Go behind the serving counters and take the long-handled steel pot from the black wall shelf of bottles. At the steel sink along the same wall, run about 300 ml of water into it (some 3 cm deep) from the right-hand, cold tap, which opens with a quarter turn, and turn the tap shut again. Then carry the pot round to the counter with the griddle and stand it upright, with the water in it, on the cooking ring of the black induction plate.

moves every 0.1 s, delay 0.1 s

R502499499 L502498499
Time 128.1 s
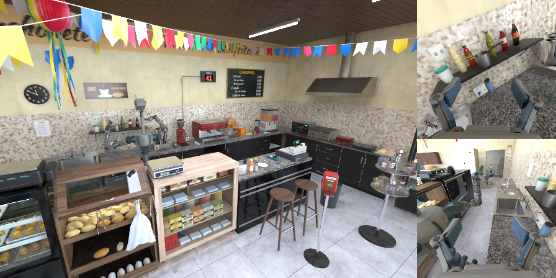C516 R207658999426517435434500575096e299704999 L093670999482507598591539513096e097745999

B500503501
B501511503
B502521505
B502532507
B503542510
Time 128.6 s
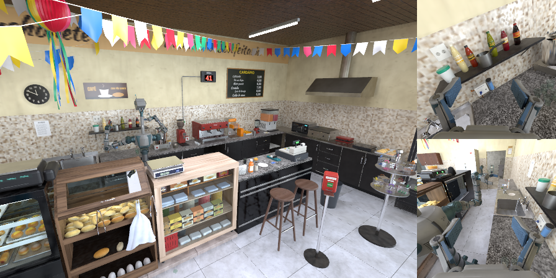C516 R203658999426516434433499575096e294704999 L090669999481507598591540514096e094745999

B504551512
B504557514
B504562515
B505565516
B505567517
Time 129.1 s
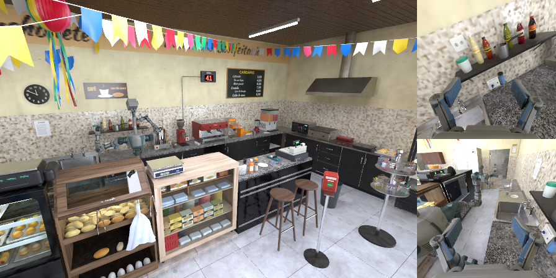C516 R166658999430517431430500571096e261703999 L057670999477507597590539519096e069746986

B504566517
B504565517
B504563516
B504558514
B504551513
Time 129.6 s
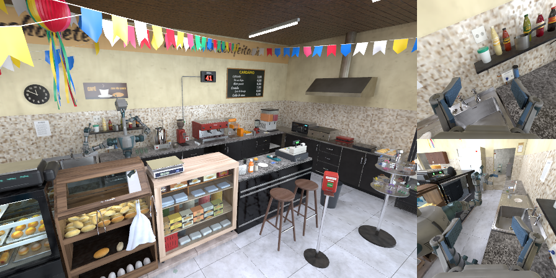C516 R128658999434518427425500567096e222704999 L023670999471507595589539524096e039745964

B503543511
B502533508
B502523505
B501512503
hold
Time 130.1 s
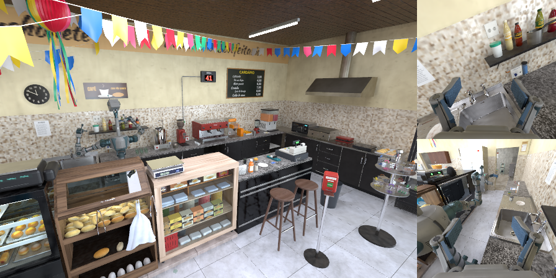C516 R107657999437518425423500564096e200705999 L005671999468507594588538527096e021744950

hold
hold
hold
hold
hold
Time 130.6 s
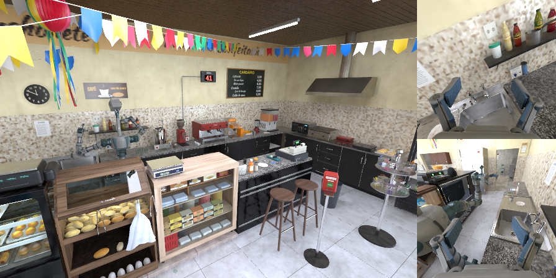C516 R110658999437517424423500564096e199705999 L009670999468507594588540527096e021744949

hold
hold
hold
hold
R504501510504502501467 B500500500
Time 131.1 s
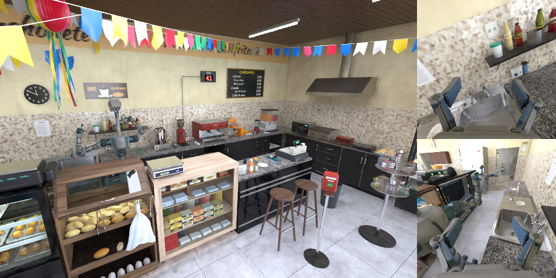C516 R107658999437518424423500564096e197704999 L006670999468507594588539527096e021745950

R503504520509505502500 L503498500
R502506531513507502500
R502507538517509503500
R502509544519510503500
R502510547521511503500
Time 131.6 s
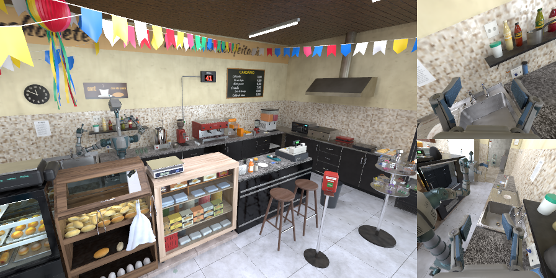C516 R108662999427531440433479571063e199700999 L006670999468507594588539527096e021745950

R502509548521512503500
R502509548521512504500
R502509548522512504500
R502509549522512503500
R502509548521512503500
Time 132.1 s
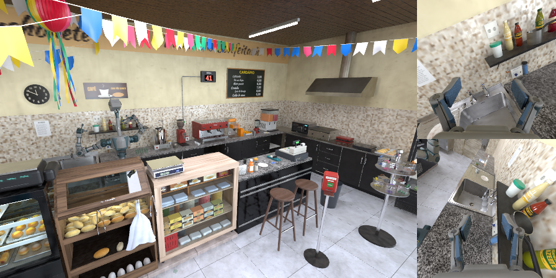C516 R108667999416543468448450570063e201698999 L006670999468507594588539527096e021745950

R503509548521512504500
R503509549522512504500
R503508549522512504500
R502508546520512503500
R502507542518511503500
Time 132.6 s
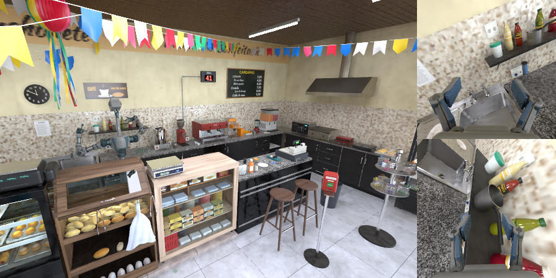C516 R108672999410543506466421552063e202699999 L006670999468507594588539527096e021745950

R502505534515509503500
R503503524511506503500
R503501512507503502500
hold
hold
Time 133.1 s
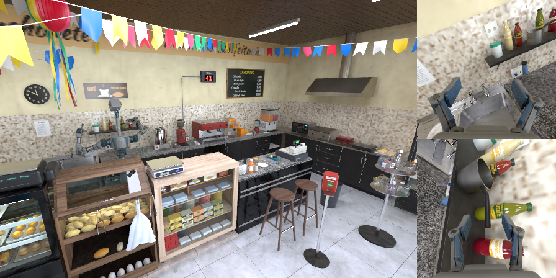C516 R108675999410537521473412540063e203701999 L006670999468507594588539527096e021745950

R501499499500501500500 L502498499
hold
hold
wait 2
R503498499
R504497499
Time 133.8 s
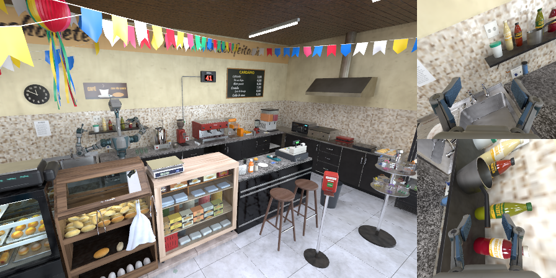C516 R108675999410537522474412540063e203701999 L006670999468507594588539527096e021745950

R504497499
hold
hold
R501499499
R495501500
R488504501
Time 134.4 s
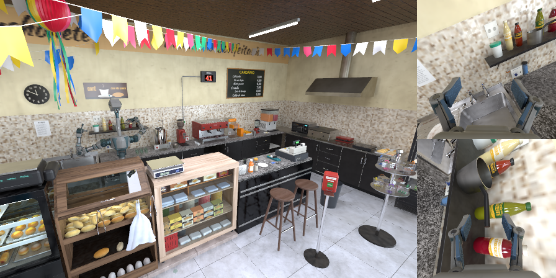C516 R108674999410537522474412540063e203701999 L006670999468507594588539527096e021745950

R479507502
R472509502
R469510503
R470510503500500500500
R476507502
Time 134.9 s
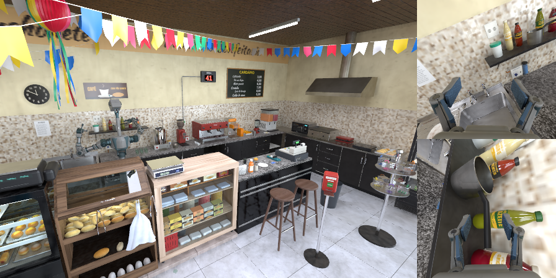C516 R094679999410538521473413541063e193701999 L006670999468507594588539527096e021745949

R483505502
R488504501
R490503501
R495501500
hold
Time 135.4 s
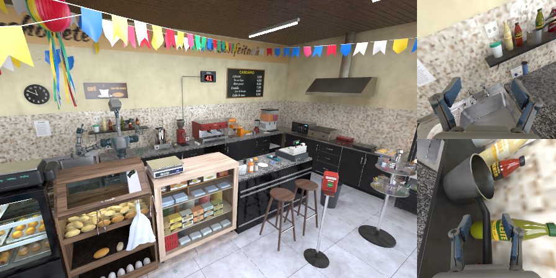C516 R085683999410538521473413540063e183701999 L006670999468507594588539527096e021745949

hold
hold
hold
R502499499499500500460
R502499499499500500460
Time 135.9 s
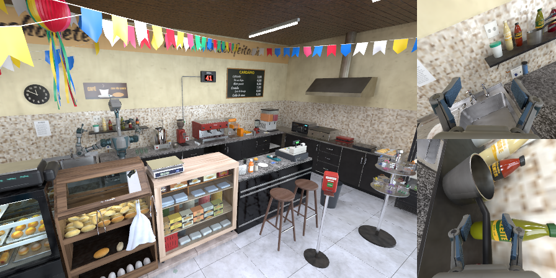C516 R085683999410538521473413541060e183701999 L006670999468507594588539527096e021745949

R502498499500500500460
R502498499501500500460
R503498499500500500474
hold
R502498499500500501500
